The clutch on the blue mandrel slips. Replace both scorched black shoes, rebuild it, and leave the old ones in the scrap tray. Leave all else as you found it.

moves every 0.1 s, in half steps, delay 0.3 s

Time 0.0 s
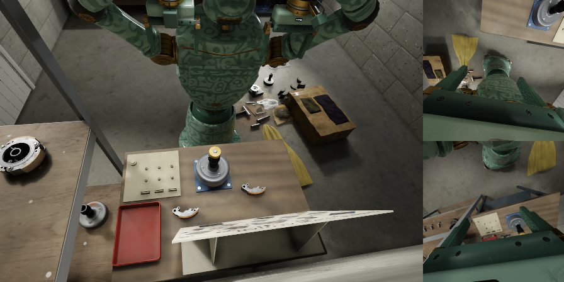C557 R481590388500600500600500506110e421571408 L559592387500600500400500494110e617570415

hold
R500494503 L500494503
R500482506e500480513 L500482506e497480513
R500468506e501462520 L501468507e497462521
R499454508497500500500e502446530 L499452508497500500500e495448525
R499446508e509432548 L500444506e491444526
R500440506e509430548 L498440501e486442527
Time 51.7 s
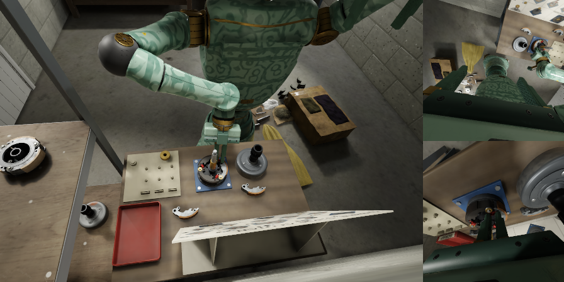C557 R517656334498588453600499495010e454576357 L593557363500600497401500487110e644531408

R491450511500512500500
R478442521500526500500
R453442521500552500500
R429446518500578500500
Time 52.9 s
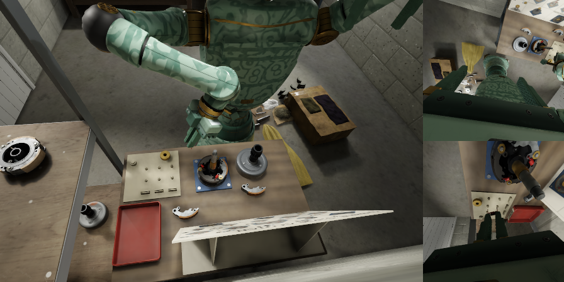C557 R488635336456589485531499405010e447566365 L593557363500600497401500487110e644531408

R434528464498596501500
R437538459498596501500
R439548452498594501500
R442556447498594504500
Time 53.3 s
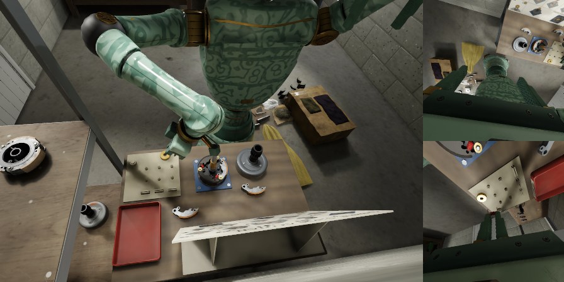C557 R474639330457588519461500408010e444571365 L593557363500600497401500487110e644531408

R448560444497588503500
R455560446497578503500
R467550457498560501500
R479538468498542501500
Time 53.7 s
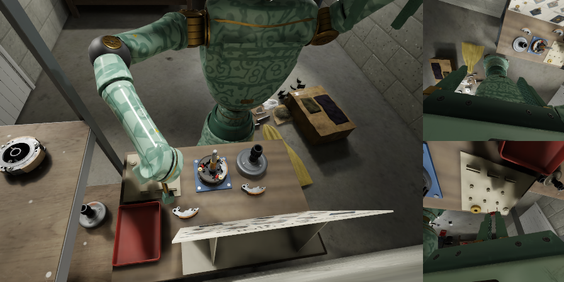C557 R463650319478588542412501453010e447583360 L593557363500600497401500487110e644531408

R489522481496524501500
R493514488497512500500
R496506495498504501500
hold
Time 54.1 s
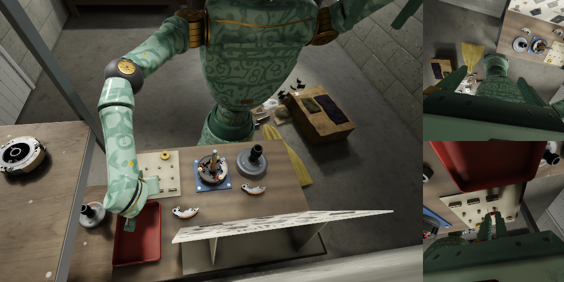C557 R458658312493588547401500485010e453592356 L593557363500600497401500487110e644531408

hold
R500498500
hold
hold
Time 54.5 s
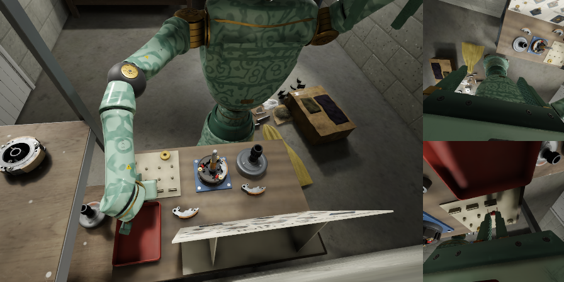C557 R457659311493588547401500487010e453593355 L593557363500600497401500487110e644531408

hold
R502506496497502497500
R502512493495502494500
R503512495
R502508499
R500504500
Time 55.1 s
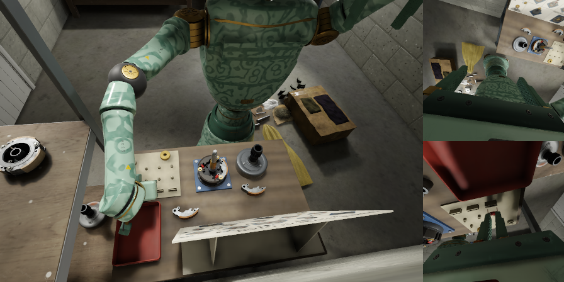C557 R458660310496589545401502488010e454594355 L593557363500600497401500487110e644531408

hold
hold
hold
R501504502
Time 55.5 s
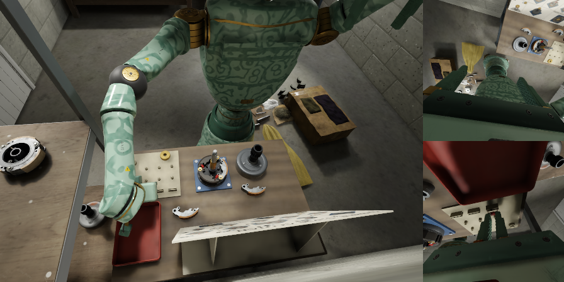C557 R458662310496589545401502488010e454594355 L593557363500600497401500487110e644531408

R501510502500500500514
R500508500500500500507
hold
hold
R500500503
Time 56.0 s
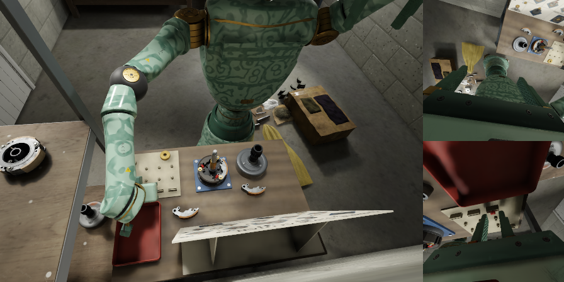C557 R458663310496589545401502488017e454595355 L593557363500600497401500487110e644531408

hold
hold
hold
hold
R500478500
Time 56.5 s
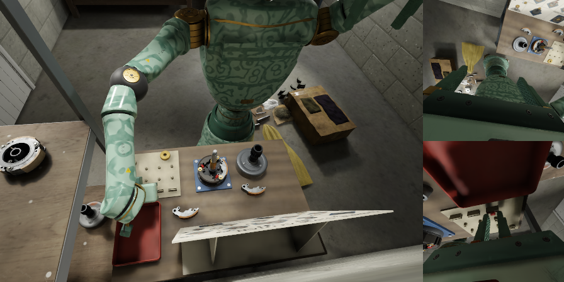C557 R458663310496589545401502488017e454595355 L593557363500600497401500487110e644531408

R502454499500498500500
R507426496500490500500
R516408497502482499500
R532392494502474499500
R547388494501468502500
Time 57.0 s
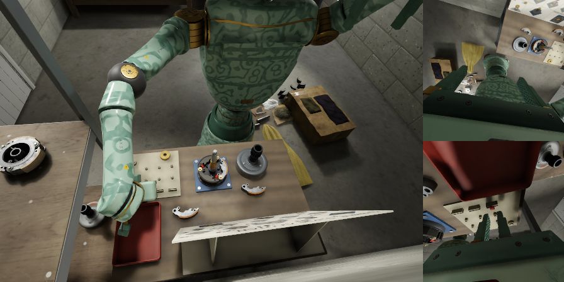C557 R458655309495589545401502485017e453590355 L593557363500600497401500487110e644531408

R572398492501462502500
R592420491501460502500
R610448491501462502500
R621474495501462502500
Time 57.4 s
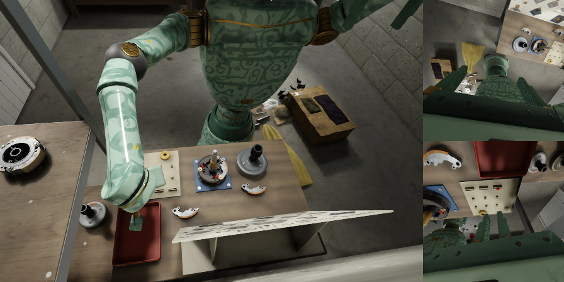C557 R468633308485589542407502463017e459576355 L593557363500600497401500487110e644531408

R623506506501462502500e565504482
R619532515501462502500
R604560527500462500500
R589578538500464500500
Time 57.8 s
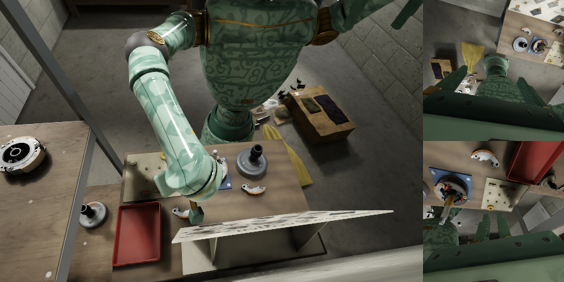C557 R492627308472589537421500439017e474571351 L593557363500600497401500487110e644531408

R567584543502472499500
R550582541502476499500
R533564533499484498500
R519544523499490498500
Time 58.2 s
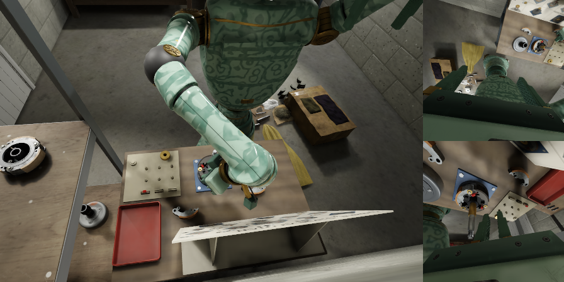C557 R510642314463588529438500421017e481579348 L593557363500600497401500487110e644531408

R510526515499494498500
R506516510
hold
R500502503
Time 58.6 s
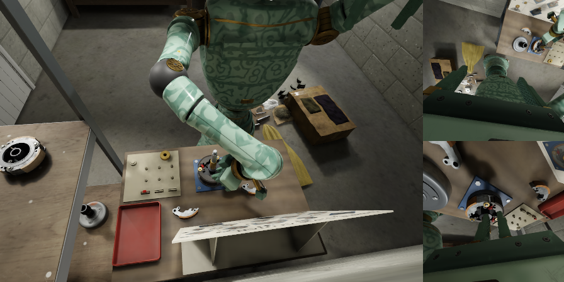C557 R515652320460588525446500416017e481585347 L593557363500600497401500487110e644531408

hold
hold
hold
R494508502
R493514504499500498500
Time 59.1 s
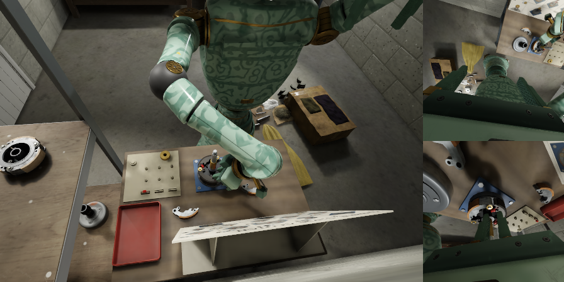C557 R516653320461588525446500416017e481585347 L593557363500600497401500487110e644531408

R494516505
R497510503
hold
hold
R500500500500500500483
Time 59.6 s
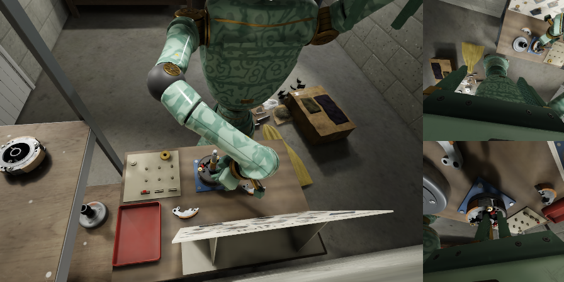C557 R515656321461589525446500416017e479587347 L593557363500600497401500487110e644531408

hold
hold
hold
hold
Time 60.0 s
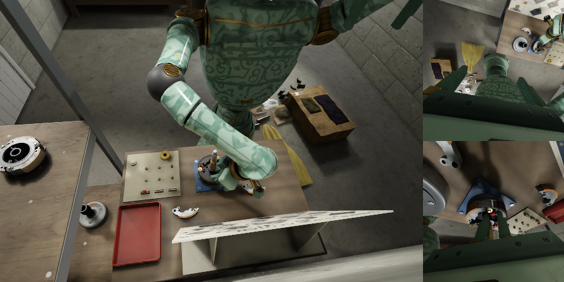C557 R515656321461589525446500416010e480587347 L593557363500600497401500487110e644531408

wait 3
R500500503
hold
R498502501
hold
hold
R500486500
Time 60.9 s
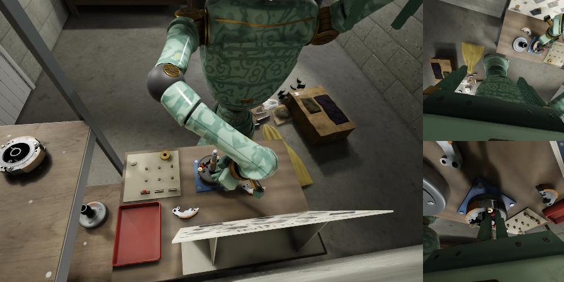C557 R515656321461589525446500416010e479587347 L593557363500600497401500487110e644531408

R502466499
R505444491500502500500
R504432483500506500500
R480420473500522500500
R446418464500540500500
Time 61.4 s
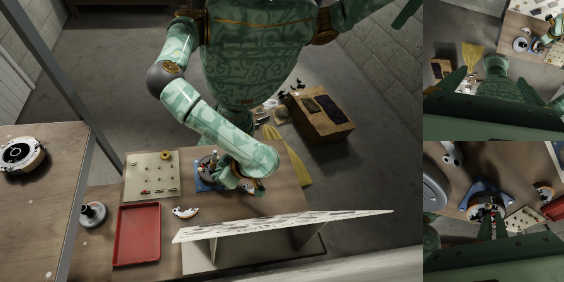C557 R515650320461589525446500416010e480583348 L593557363500600497401500487110e644531408

R407448471500558500500
R382490484501566502500
R373528495501570502500
R385552500501566502500e416554515
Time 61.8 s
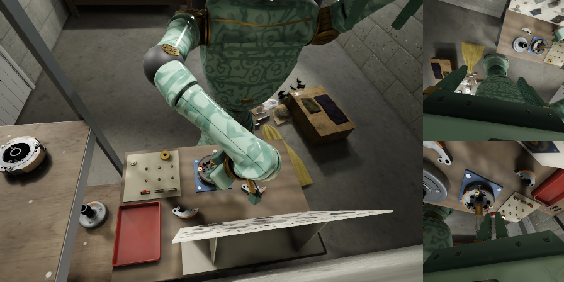C557 R506636314469589534426500432010e476575350 L593557363500600497401500487110e644531408

R411576507500556503500e431566514
R442588509500542503500
R472576508498528501500
R491554505500514500500
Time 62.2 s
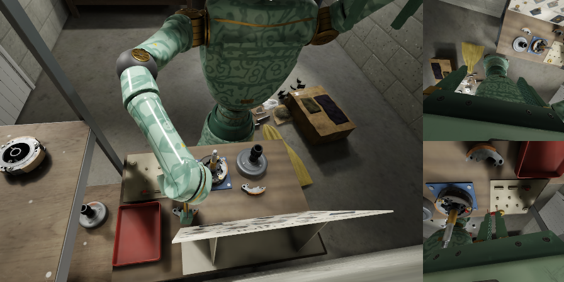C557 R483645313488588545404501473010e460585353 L593557363500600497401500487110e644531408

R501534504500506500500
R503520503
R501508502
hold
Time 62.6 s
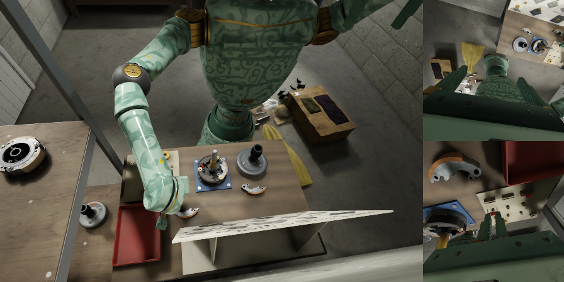C557 R479658314494588547401500487010e457593354 L593557363500600497401500487110e644531408

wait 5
R502506499497502500500
R503510495494502500500
R502512496
R500508500497500500500
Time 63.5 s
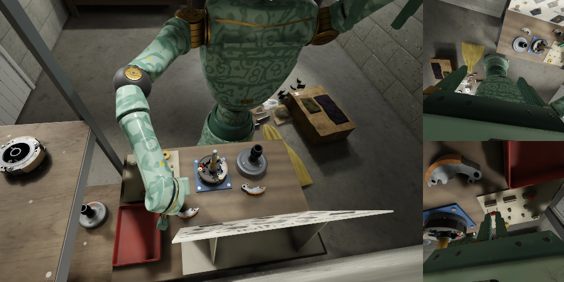C557 R479659314494588547401500487010e457594354 L593557363500600497401500487110e644531408

R500506500
hold
hold
hold
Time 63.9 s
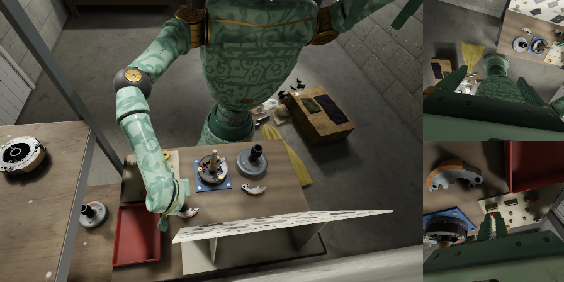C557 R479662313494589544401500488010e456595354 L593557363500600497401500487110e644531408

R501504502
R501508502500500500514
R500508500500500500507
R498502501
hold
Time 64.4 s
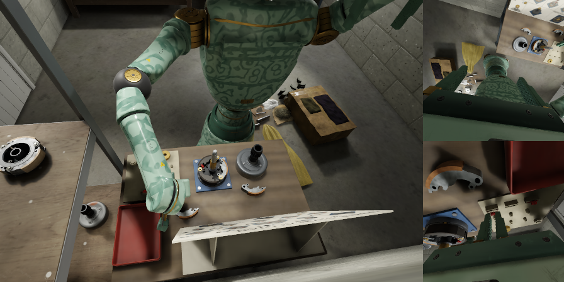C557 R480663313494589544401500488012e456596354 L593557363500600497401500487110e644531408

hold
hold
hold
hold
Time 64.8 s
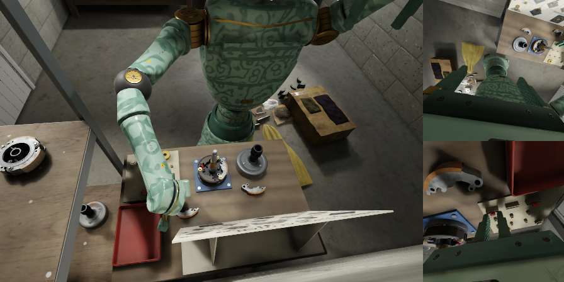C557 R479663313494589544401500488017e456596354 L593557363500600497401500487110e644531408

hold
R505480503500506500500
R512460508500516500500
R530450520500542500500
R548456533500570500500
R563466544502590499500
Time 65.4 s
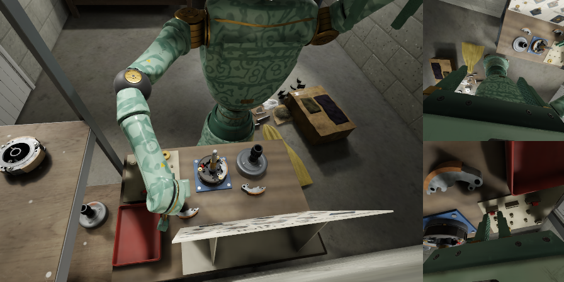C557 R480661313496589545400500491017e455594354 L593557363500600497401500487110e644531408

R568476547502598499500
R567488546502596499500
R563498541500588497500
R551504533500570497500
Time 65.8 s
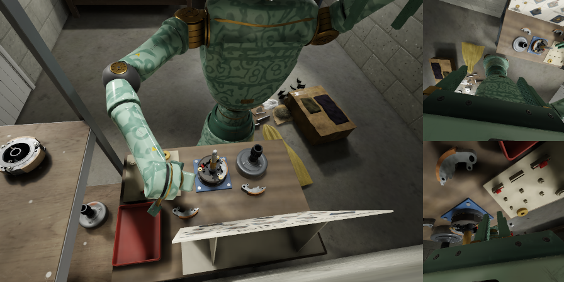C557 R490652320518589541409500540017e443597362 L593557363500600497401500487110e644531408

R536506524500550497500
R522506513500530497500
R512504508502518499500
hold
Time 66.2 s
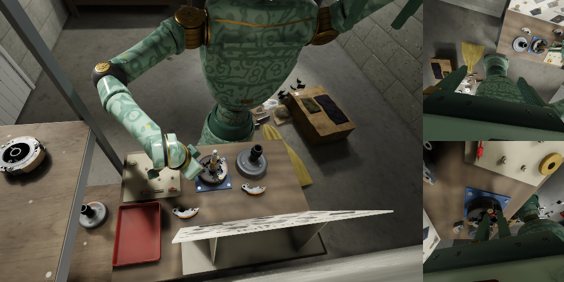C557 R502652328538589526444500583017e434604370 L593557363500600497401500487110e644531408

R503500503
hold
hold
hold
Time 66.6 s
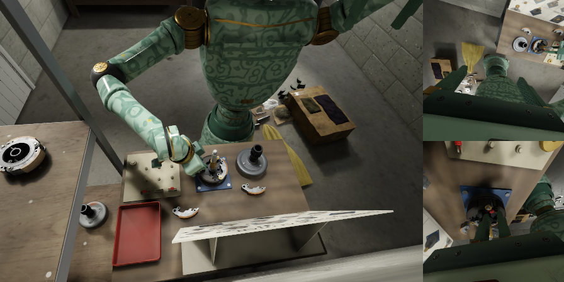C557 R504653329541588522454500589017e433605372 L593557363500600497401500487110e644531408

R504506502499500498500
R507512502
R507514502500500497500
R504510502
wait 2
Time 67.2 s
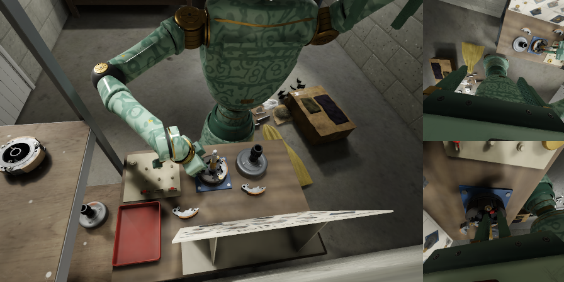C557 R505655329542588522454500589017e433606372 L593557363500600497401500487110e644531408

R500500500500502500483
hold
hold
hold
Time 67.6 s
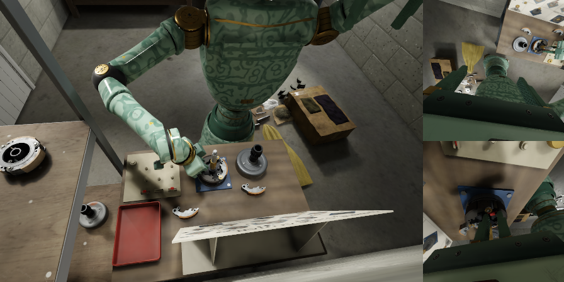C557 R505656330543588522454501589013e433607372 L593557363500600497401500487110e644531408

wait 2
R500484500
R497468500500498500500
R479458497500488500500
R457464492500472500500
R429484484500446500500
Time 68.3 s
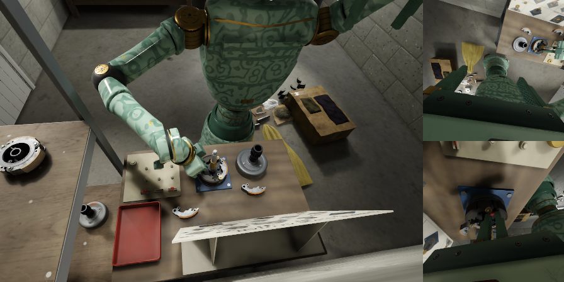C557 R505654329543588522454501589010e433606372 L593557363500600497401500487110e644531408

R410506477501420502500
R402522470501406502500
R405528462501406502500
R413532456500410503500
